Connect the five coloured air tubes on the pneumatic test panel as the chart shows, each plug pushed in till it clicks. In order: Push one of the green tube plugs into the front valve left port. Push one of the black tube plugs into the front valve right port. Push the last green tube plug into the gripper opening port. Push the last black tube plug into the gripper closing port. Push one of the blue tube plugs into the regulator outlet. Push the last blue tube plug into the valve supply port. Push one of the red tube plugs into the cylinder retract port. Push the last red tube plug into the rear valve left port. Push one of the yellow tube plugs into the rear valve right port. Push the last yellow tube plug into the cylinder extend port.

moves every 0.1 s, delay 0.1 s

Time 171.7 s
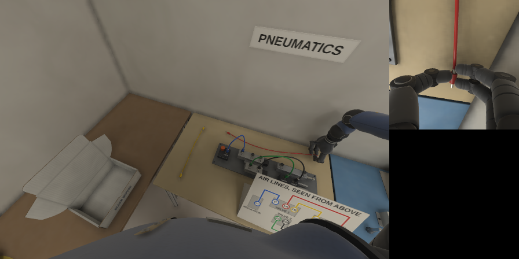C553 R696723363506600498521500598004t500485659i515511660m485512661e693573274

R487467478507501526500t500513492i500491495m500487494
R482471478507500527500t500514491i500489494m500486493
R480475479507500528500t500516490i500488494m500485492
R478478480507500528500t500517489i500487493m500484491
R477480479507500528500
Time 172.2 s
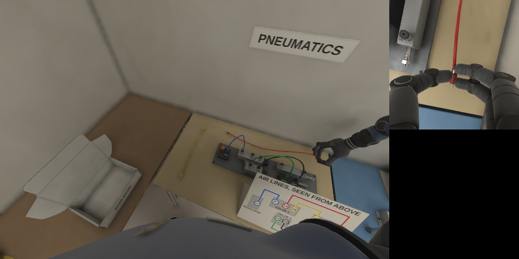C553 R686710353462592510523499597004t500485659i515510659m485512661e699565256

R477481479507500527500
R478483478508500528500
R478485478508500528500
R480488478508500528500
R482491479508500526500
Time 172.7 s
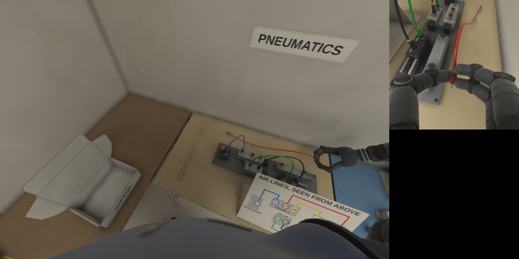C553 R674702344425563520524498597003t500485659i515510660m485511661e700564248

R487494483506500521500
R490496487504500515500e499513506
R492497491504500512500t500516490i500489494m500485492
R492497493504500511500i500488493
R492498491504499511500t500517489m500484491
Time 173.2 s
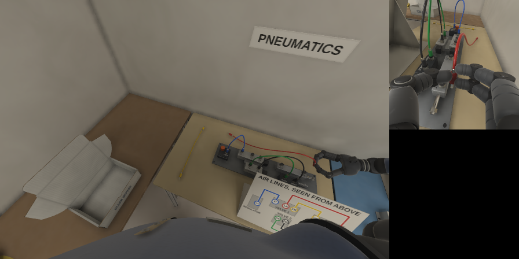C553 R669700338411539523524497597003t500485659i515510660m485512661e699569247

R493498492503500510500i500487493
R495499493503500508500
R495499494502500507500
R494499495502500507500i500488493
R494499495502500507500t500516490i500489493m500485492
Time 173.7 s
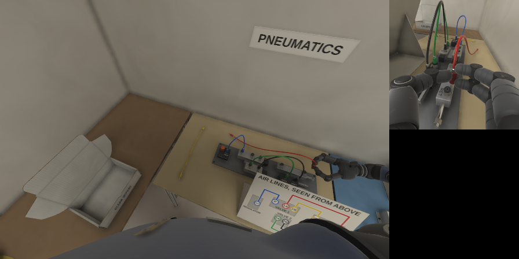C553 R666700335407527524524497597003t500485659i515510660m485512661e698575247

R494499495503500507500t500514491i500490494m500487493
R495501495503500506500t500513492i500491495
R496507495502500505500t500514491i500490494m500486493
R497510497501500504500t500513492i500491495m500487493
hold
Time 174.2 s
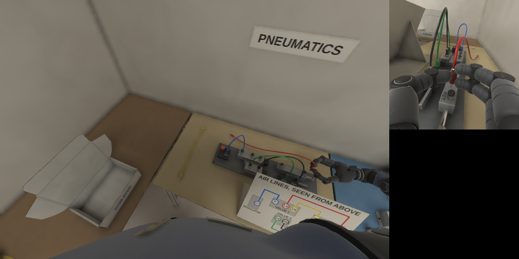C553 R665702333404516525524496597004t500485659i515510660m485512661e696587244

R498501500
R499498500
hold
hold
hold
R499498500
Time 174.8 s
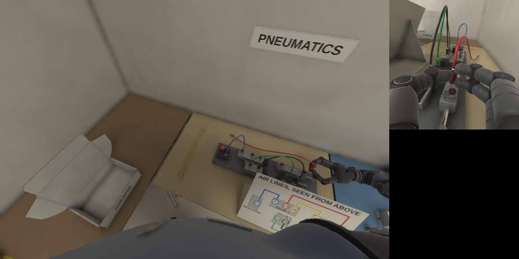C553 R664703333404515525524496597004t500485659i515510660m485512661e696588244

R498498501
hold
hold
R499498499
hold
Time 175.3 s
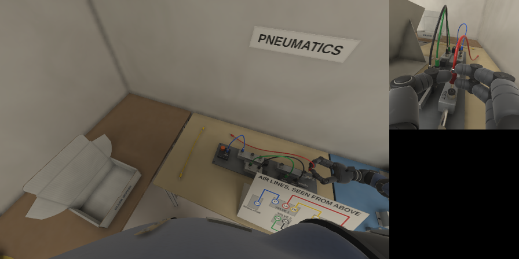C553 R664703333404515525524496597004t500485659i515510660m485512661e696588244

hold
R499502500501500502500
R499508500501500504500
R497510500t500514492
R496507500t500513492
R495503500501500500500
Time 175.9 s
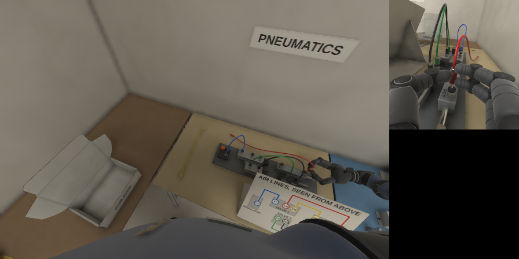C553 R664706333404511525525496597004t500485659i515510660m485512661e694594244

R495502500
R496501500
R496501500
R498501500
R499502499
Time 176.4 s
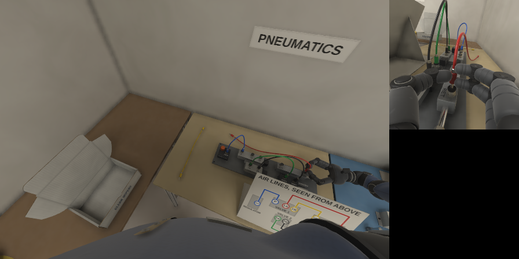C553 R662708334404511525524496597004t500485659i515510660m485512661e693596245

R500503499t500515491i500490494m500486493
R500504499m500486492
Rm500486493
R499501499t500516489i500489493m500485491
Rt500518488i500487492m500483490
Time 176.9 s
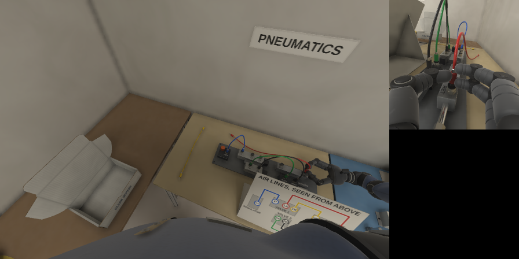C553 R663710334404511525524496597004t500485659i515510660m485511661e693598245

hold
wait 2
R499499499t500515490i500490494m500487492
Rt500505496i500499498m500497496
Rt500496498i500508499m500506498
Rt500494499i500510500m500509499
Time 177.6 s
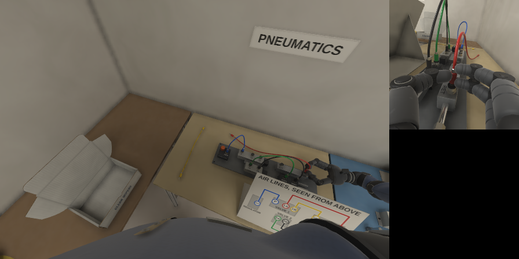C553 R663710334404511525524496597004t500485659i515511660m485512661e693598245

R499498499t500493501i500510501m500509500
Rt500496501i500505501m500505501
Rt500499500i500501500m500501500
hold
R497497500i500499500
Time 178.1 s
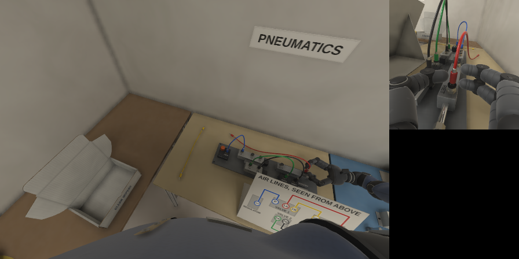C553 R663710334404511525525496597020t500478659i515521660m485521660e693598245

R495497500499500498500
R494496500
R494495501499500497500
hold
hold
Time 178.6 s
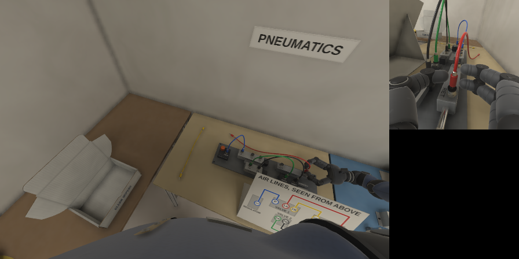C553 R661709334404514525524496597019t500478658i515520660m485521660e694593246

hold
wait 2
Rt500501500i500498500m500498500
Rt500505500i500495500m500495500
hold
Rt500504500i500495500m500495500
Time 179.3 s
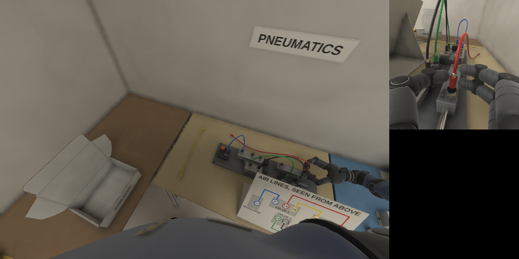C553 R661709334404515525524496597014t500481658i515517660m485518660e694593246

Rt500498500i500495500m500495500
Ri500495500m500498500
Ri500495500m500501500
Ri500495500
Ri500495500
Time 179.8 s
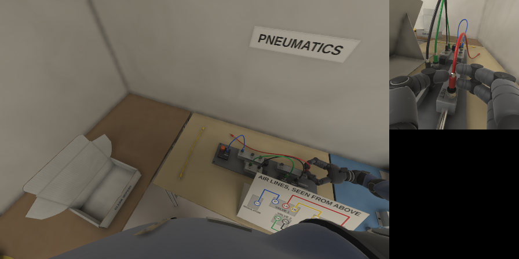C553 R661709334404515525524496597010t500480659i515510661m485515660e694593246

Ri500494500
Ri500494499
Rt500503499i500498498m500498499
Rt500510496i500494496m500493497
Rt500516492i500489493m500488494
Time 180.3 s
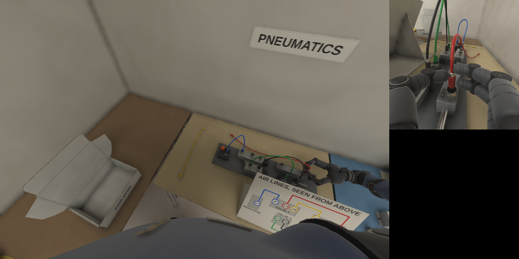C553 R661709334404514525524496597009t500480659i515507661m485515660e694593246

R498498498t500518490i500486491m500487493
hold
R499499499i500486492
Rt500516491
hold
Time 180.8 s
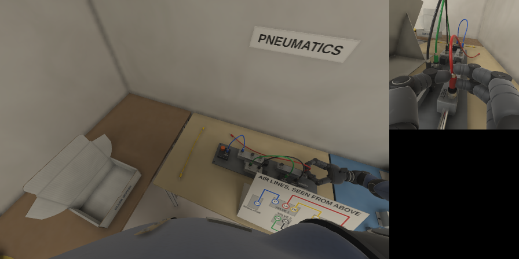C553 R661709334404515525524496597004t500483658i515507660m485513659e694593246

hold
R499500499
R500502499
R500504500
R499505500
R499506499
R499507498
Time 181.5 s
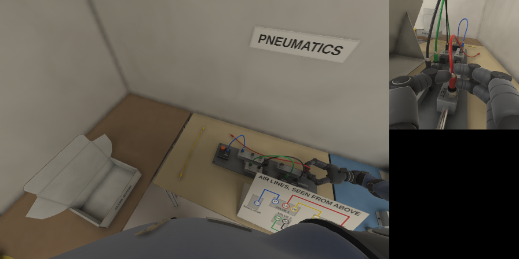C553 R661710335404515525524496597004t500483658i515507660m485513659e694594247

R499506498
R499505499
R499505499
hold
hold
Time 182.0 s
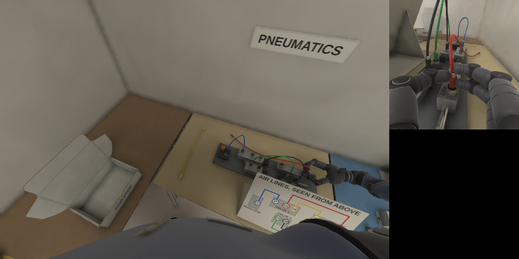C553 R662711335404515524524496597004t500483658i515507660m485513659e694595248

R499502499
R499500499
R499499499
R499498499
R499497499
hold
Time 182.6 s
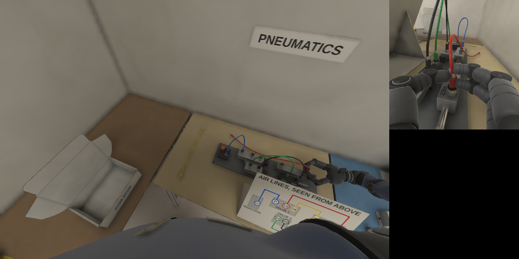C553 R661710334404515525524497597004t500483658i515507660m485513659e694594247

hold
hold
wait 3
Rt500514492i500489494m500490495
Rt500502498i500503498m500501498
Rt500489501i500519500m500513500
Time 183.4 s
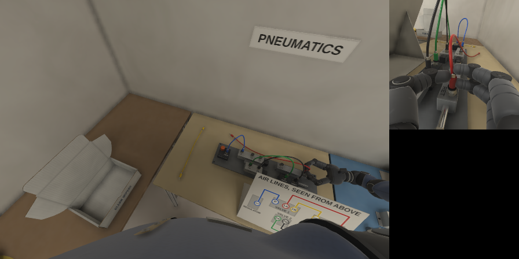C553 R661710334404514525524497597005t500483658i515508660m485513659e694594246

R499497499t500484501i500517500m500517501
Rt500484501i500521500m500517501
Rt500492500i500512500m500509501
Rt500498500i500506500
hold
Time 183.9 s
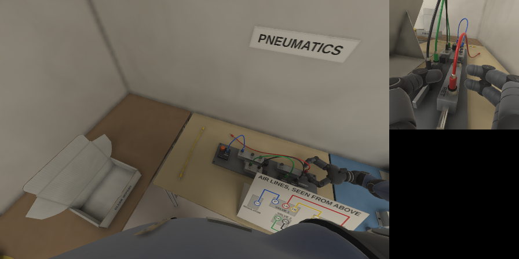C553 R661710334404515525524496597043t500466659i515531660m485532660e694594246

hold
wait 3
R503495498500500499500
R509489496499498497500
R513483494499496495500
R509484496499496495500
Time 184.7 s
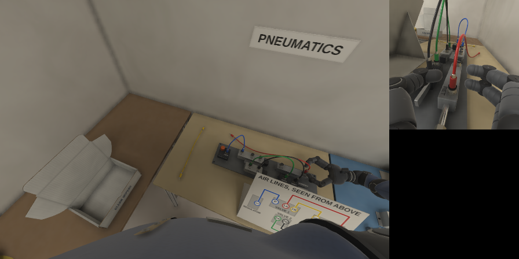C553 R663709333404516524523496597042t500467659i515531660m485532660e695591247

R503488498499496496500
R498492500499497497500
R498492500500497497500
R499492498500497497500
R499492498500498497500
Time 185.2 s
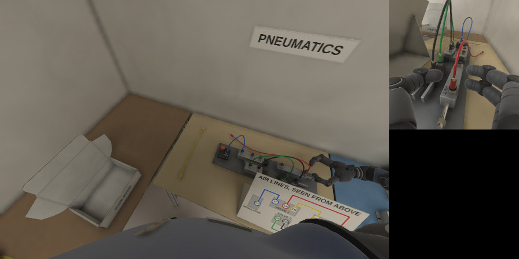C553 R665703332404523517517496599042t500467659i515531660m485532660e697579252

R498492499499498497500
R497492500499497497500
R497492500500497497500
R498492499500497497500
R499492498500498497500
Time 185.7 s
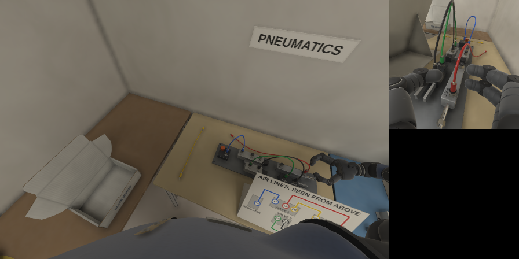C553 R665700332405528513513496599042t500467659i515531660m485532660e698572255

R498492499499498497500
R497493499499497497500
R497492500500497497500
R498492499500497497500
R498491498499497497500
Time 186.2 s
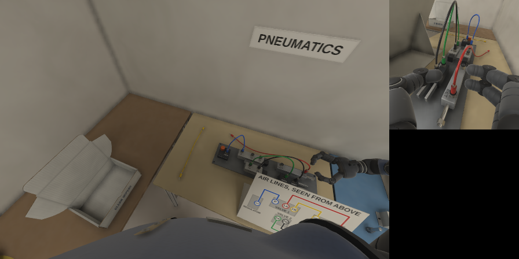C553 R665698332406532510509496600042t500467659i515531660m485532660e698567257

R496490500500497497500
R494490501500496496500e498494509
R494490501500496495500
R493490502499496495500
R494490502499495495500
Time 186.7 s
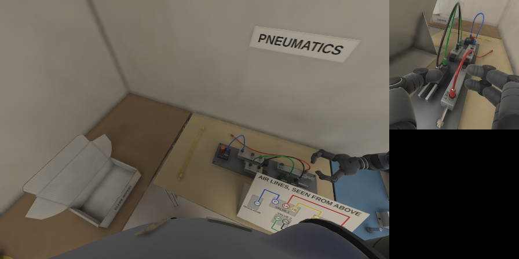C553 R663694332408539504503496600042t500467659i515531660m485532660e699560259

R494490501500495495500
R494490502500496495500
R494490501500496496500
R493490502500495495500
R486485508500492491500e497494514
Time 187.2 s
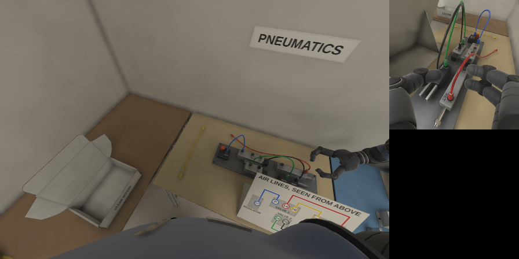C553 R661690333412547498496496600042t500467659i515531660m485532660e698555261

R475477516501487485500e497491516
R466475522503484480500e497491515
R464478526506484478500e497494513
R463484529509485478500e498497515
R462488533511485478500e495501520
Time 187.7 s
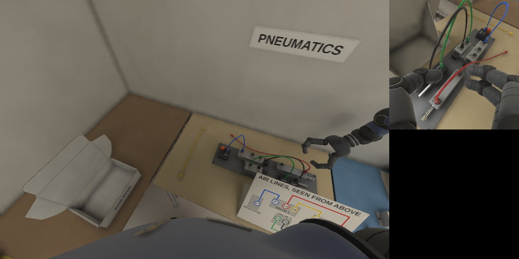C553 R648681343432571484472495596042t500467659i515531660m485532660e698552264

R460493537513485479500e494501528
R459497539513485480500
R457501541514485481500
R456505541514484482500
R458507538514483484500e481493551
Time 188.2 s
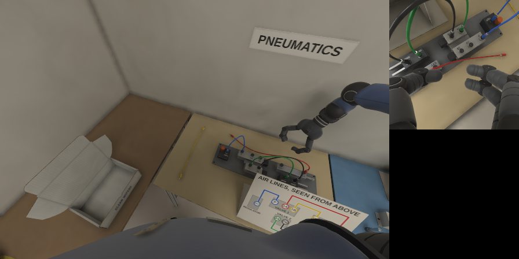C553 R628682363466593489444489582042t500467659i515531660m485532660e692551284

R459510536515482484500
R462512532515481485500
R463513529514480486500
R465515525514479487500e475502543
R466517524514479487500e474503541
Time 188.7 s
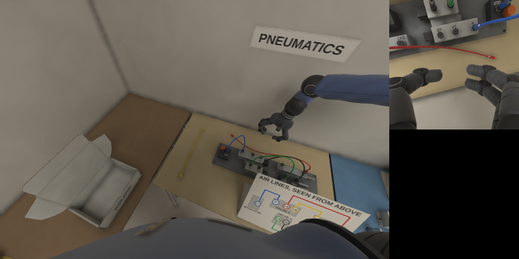C553 R609688381492600505417491554042t500467659i515531660m485532660e680548309

R468518521512478488500
R469519520510477489500
R471519519506475491500e478520528
R471520519501474493500e477523527
R473519518497474495500e474514529
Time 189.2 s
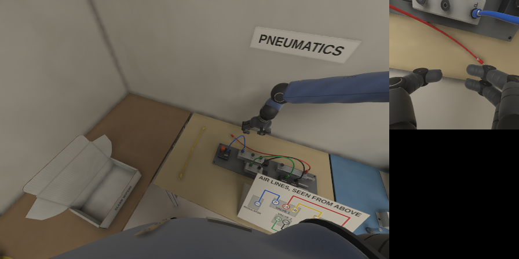C553 R594698392505598520401502514042t500467659i515531660m485532660e666555327

R473516518494474497500
R474515517493474499500
R474514516493474500500
R475514514495474501500
R475514514497473502500
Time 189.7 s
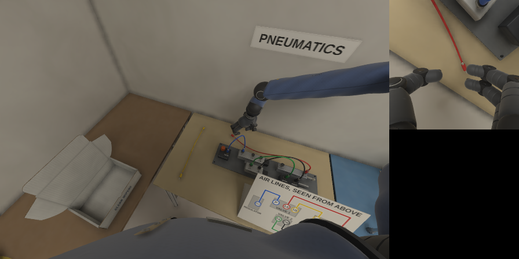C553 R582707401501599511404504471042t500467659i515531660m485532660e653557339

R479519512499475503500e488521508
R483526509501479503500e491529504
R490524503502487502500e494522502
R495510501502494501500
hold
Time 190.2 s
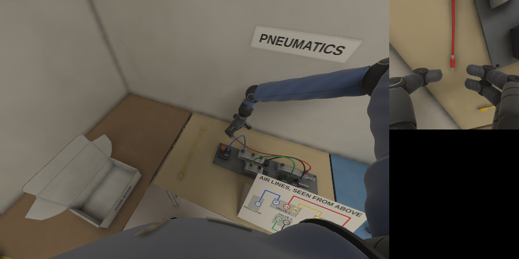C553 R572719406493599508424500435042t500467659i515531660m485532660e645566345

hold
hold
R499499499
hold
R499500499
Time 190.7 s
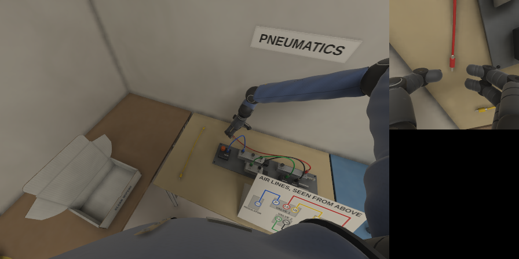C553 R572719406493599508424500435042t500467659i515531660m485532660e646566345

R499500499
hold
hold
R500500499t500497500m500499500
R502507497t500506500i500495500m500495500
R505516496499499499500t500509500
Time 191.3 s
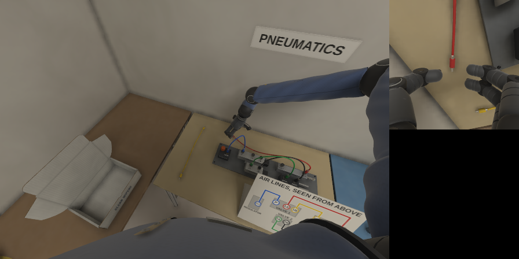C553 R572719406493599508424500435043t500466659i515531660m485532660e646567345

R506519496t500506500i500495500m500495500
R503516497500499500500t500503499i500496500m500495500
R502514498t500501500
R500512499t500498499i500499500m500499499
R499510500t500504498i500495499m500495498
